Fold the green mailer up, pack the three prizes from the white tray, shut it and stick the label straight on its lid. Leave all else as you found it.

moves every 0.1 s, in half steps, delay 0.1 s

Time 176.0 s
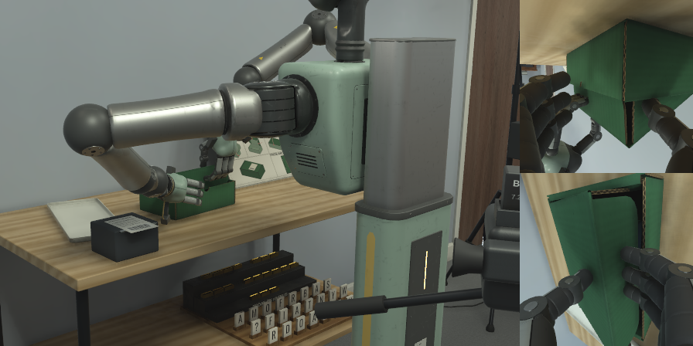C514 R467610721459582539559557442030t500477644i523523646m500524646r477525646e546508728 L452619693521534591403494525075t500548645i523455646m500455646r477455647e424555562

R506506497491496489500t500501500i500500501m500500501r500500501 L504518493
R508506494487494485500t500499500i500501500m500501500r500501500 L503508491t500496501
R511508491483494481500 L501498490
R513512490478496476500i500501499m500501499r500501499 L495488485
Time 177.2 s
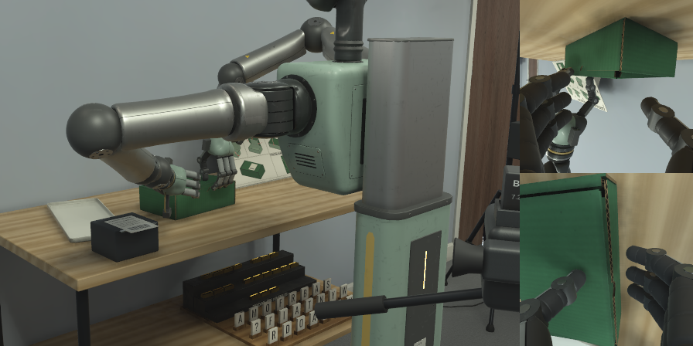C514 R471617718485598513573520435042t500469644i523529646m500528646r477530646e545513731 L451611678511537592401500512074t500547645i523455646m500455646r477455647e431552542

R503510500t500502500 L503500500500500500500
hold
Rt500502501 L503498500
hold
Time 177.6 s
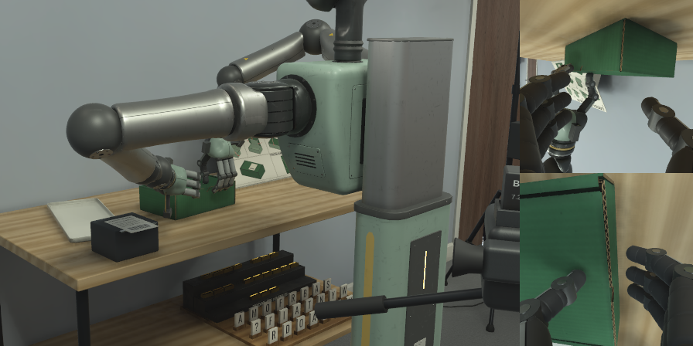C514 R471619718487598512573518435042t500469644i523529646m500528646r477530646e544514731 L451611678511537592401500512075t500547645i523455646m500455646r477455647e432552542

Rt500503501
R503498500499500499500t500501501i500499500m500500501r500499500 L501498496500498497500t500498500i500502500m500502500r500502500
R503488500t500504500i500495500m500496500r500495500 L498496476500494486500t500494500i500506500m500506500r500505500
R503474503t500507500i500492500m500492500r500492500 L492492451498488473500t500491500i500509500m500509500r500509500
R500456514t500510500i500489500m500490500r500489500 L487488427498482459500t500489500i500511500m500511500r500511500
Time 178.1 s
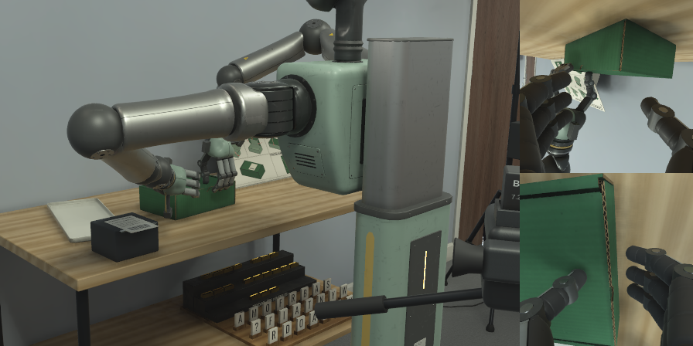C514 R471618718487599512574517434040t500470645i523528646m500528646r477529646e544514731 L450611676511537592401505510072t500546645i523457646m500457646r477456647e433552540

R501446531499500499500t500511500i500488500m500489500r500489500e515472495 L485484411496478449500t500488500i500512500m500512500r500512500
R501452557497500497500t500512500i500490500m500490500r500489500e517476497 L484484404496476446500t500488500i500512500m500512500r500512500e593502406
R500462578497500497500t500507498i500497499m500497499r500497499 L482484406496476446500t500488500i500512500m500512500r500512500e600504410
R499466588496498496500t500501500i500499500m500500501r500499500 L484486407496476444500t500497500i500501500m500501500r500502500e602502423
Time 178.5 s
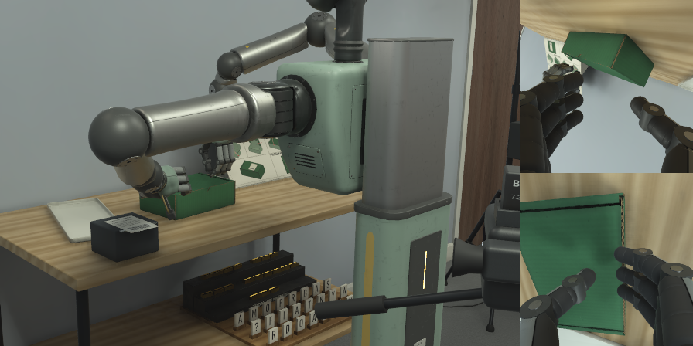C514 R471609725488599511574516434018t500481645i523516647m500516646r477517646e548509730 L446608657509537593408539494047t500534645i523470646m500470646r477469647e449552520

R499466588496498496500t500501500i500498500m500498500r500498500 L481486407496478444500t500488497i500506499m500506499r500507498e600498436
R501468586498500496500t500504499i500498500m500498500r500498500 L481488404497478445500t500498500i500502500m500502500r500502500e596496448
R499466582498500496500t500516494i500492497m500492497r500492497 L481486404497476445500t500496500i500504500m500504500r500504500e592494458
R500472569497500497500t500501500i500499500m500498500r500499500e483510495 L482486406495476445500t500491498i500505499m500505499r500505499e586490468
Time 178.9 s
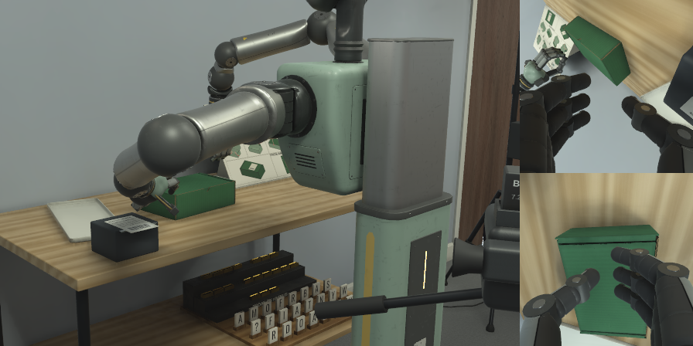C514 R470602744492599508575511434012t500484644i523513646m500514646r477514646e549508730 L442605637508536593435572477031t500524644i523476646m500476646r477477646e472552505

R500478555499500499500t500503499i500497500m500497500r500498500e483518500 L481484404496478446500t500500501i500500501m500500501r500501500e579486476
R504490531t500509496i500494498m500494498r500494498e489514500 L485488403496480449500t500497500i500502500m500502500r500502500e573484481
R502494510500500500500t500496502i500502501m500501501r500502501e493506499 L494492403498482456500t500503502i500499501m500499501r500498501
Ri500503501r500502501 L514506416498492482500t500502501
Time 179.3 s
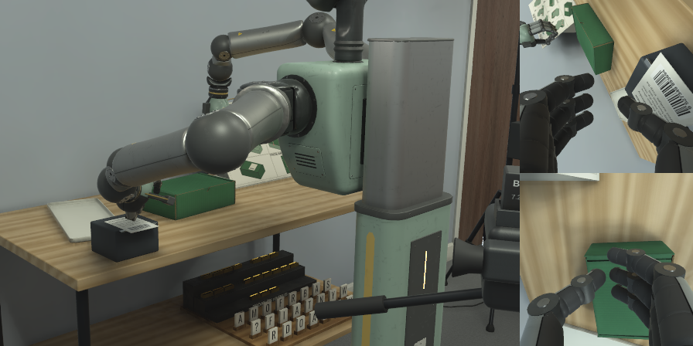C514 R470597755493600506575509434001t500491642i523509645m500510646r477510645e546510730 L437602615506537593473590466026t500522644i523478647m500478646r477479646e491549499

L530526434499502504500
Rr500501501 L520550450499500499500
L499566460500494483500
L489564471499490477500
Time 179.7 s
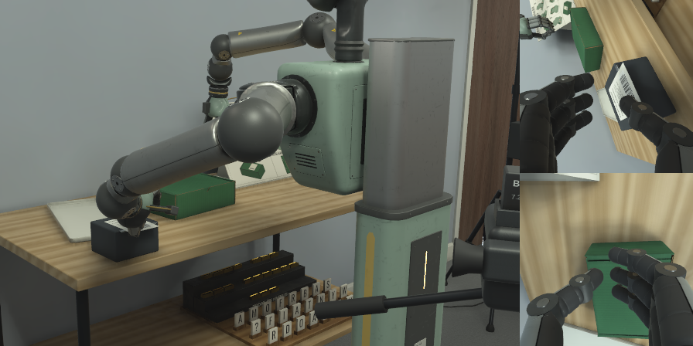C514 R470597755493600506575509434007t500487644i523512646m500512647r477512646e546510730 L441608600505537593483592464028t500523645i523478647m500478647r477478647e501544498

L490550479497492480500e480522500
L497526489497496489500e487512499
L501506496498498496500
hold
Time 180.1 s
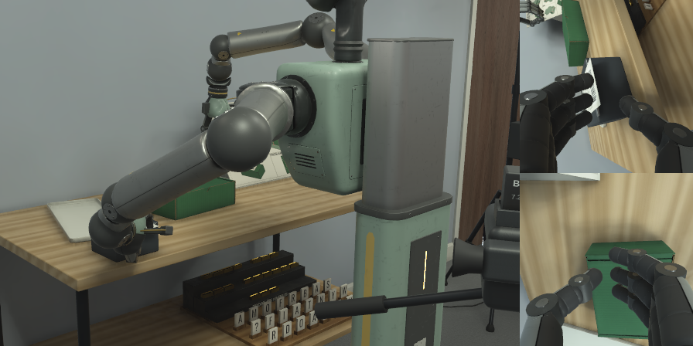C514 R470597755493600506575509434008t500487644i523512646m500512647r477512647e546510730 L438619595506537593497593463028t500523645i523478647m500478647r477478647e497548498

hold
hold
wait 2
L501498501
hold
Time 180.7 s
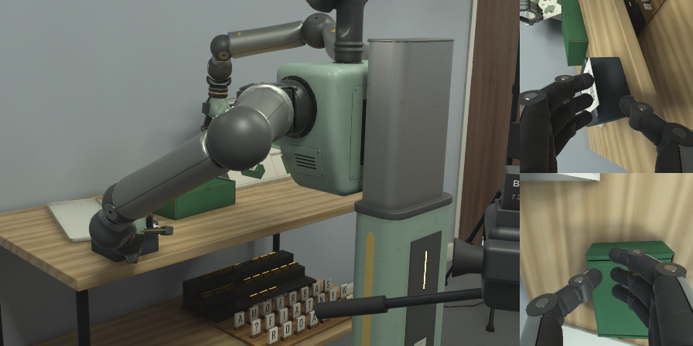C514 R470597755493600506575509434008t500486644i523512646m500512647r477512647e546510730 L438619595505537593498593463028t500523645i523478647m500478647r477478647e497547498

hold
hold
L503498511
L503498523
L504498534
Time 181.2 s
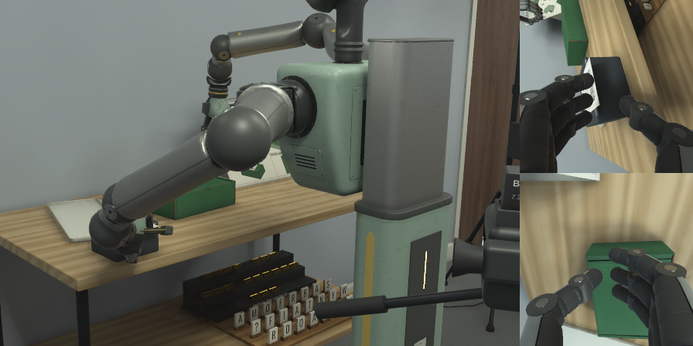C514 R470597755493600506575509434008t500486644i523512646m500512647r477512647e546510730 L438619596505537593498593463028t500523645i523478647m500478647r477478647e496548498

L504498540
L504500537
L504500531500498500500
L505500527
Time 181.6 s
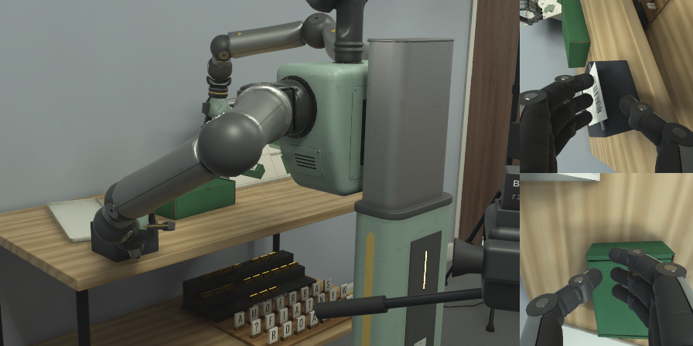C514 R470597755493600506575509434008t500486644i523512646m500512647r477512647e546510730 L438619603505538593498593463028t500523645i523478647m500478647r477478647e493550499

L505498524
L503498523
L503500517
L503500508
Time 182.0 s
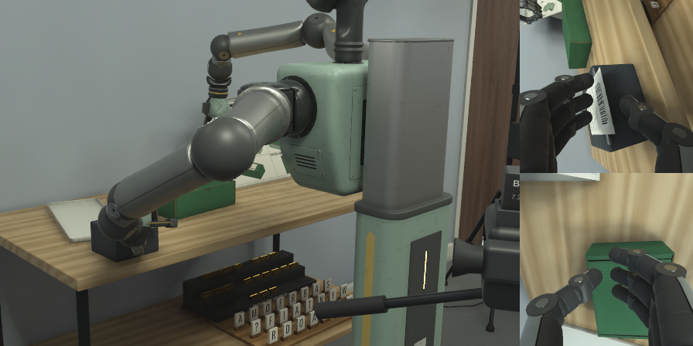C514 R470597755493600506575509434008t500486644i523512646m500512647r477512647e546510730 L439619609505538593498593463028t500523645i523478647m500478647r477478647e490552499

hold
hold
Lt500498500i500502500m500502500r500502500
Lt500495500i500506500m500505500r500505500
Lm500506500
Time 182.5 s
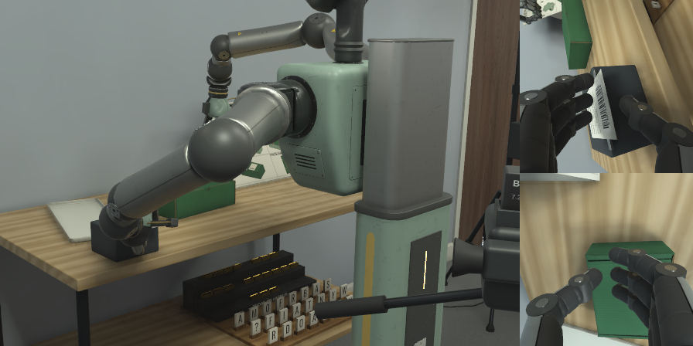C514 R470597755493600506575509434008t500486644i523512646m500512647r477512647e546510730 L439619610505537593498593463027t500523645i523479647m500479647r477479647e490552500

Lt500495500i500506500m500506500r500505500
Lt500495500i500506500m500506500r500505500
Lt500495500i500506500m500506500r500505500
Lt500495500i500506500m500506500r500505500
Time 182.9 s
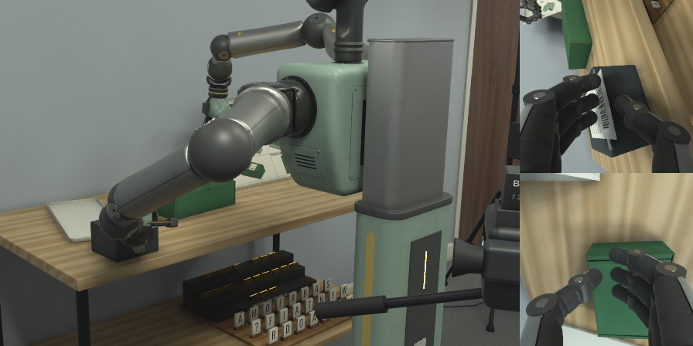C514 R470597755493600506575509434008t500486644i523512646m500512647r477512647e546510730 L439619610505538593498593463014t500517645i523486647m500486647r477485647e490552500

Lt500495500i500506500m500506500r500505500
Lt500495500i500506500m500506500r500505500
Lt500495500i500506500m500506500r500505500
Lt500495500r500505500
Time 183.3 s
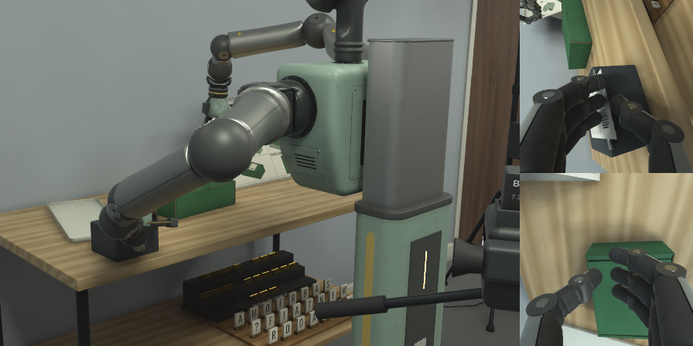C514 R470597755493600506575509434008t500486644i523512646m500512647r477512647e546510730 L439619610505538593498593463002t500512645i523493647m500492647r477490647e490552500

Lt500495500m500501500r500505500
Lt500497498i500502499m500503498r500501499
Lt500494497i500503498m500506497r500502498
Lt500492495i500504497m500508496r500504497
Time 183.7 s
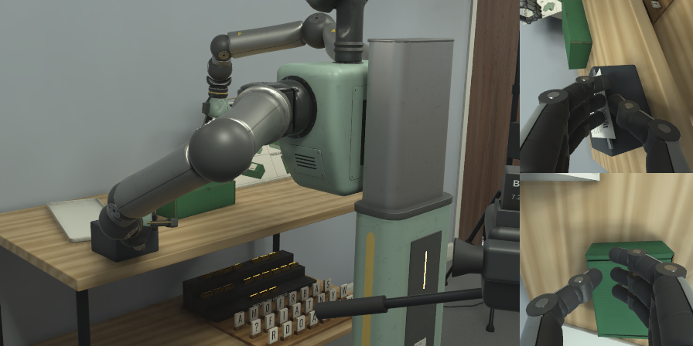C514 R470597755493600506575509434008t500486644i523512646m500512647r477512647e546510730 L439619610505537593498593463000t500510645i523496647m500492648r477493647e490552499

L503496500t500492496i500503498m500507497r500504498
L503490500i500502499m500508497
L504482498
L506468497504500498500e517502497
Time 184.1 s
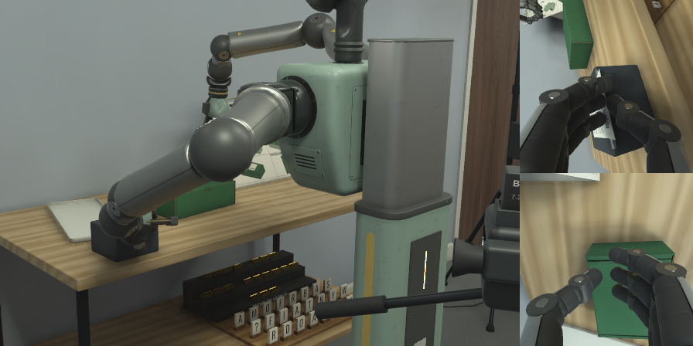C514 R470597755493600506575509434008t500486644i523512646m500512647r477512647e546510730 L439618610505537593498593463000t500509644i523500644m500493647r477495645e490552499

L506452494511500494500e528506497
L507436493521498487500t500495498e537510496
L508428497526498481500e534520496
L506432522526496481500
